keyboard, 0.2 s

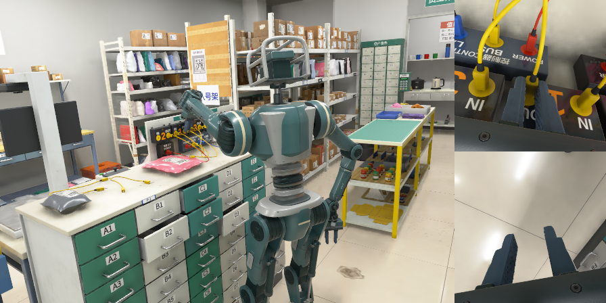R 501 931 1635, 1 100 0, -100 1 -5, 34. L -247 324 1882, -32 92 23, -60 -1 -80, 13. Base. Camera 1515, -1 24 97, 100 6 0

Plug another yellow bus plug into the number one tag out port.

L> a2 w1 x13
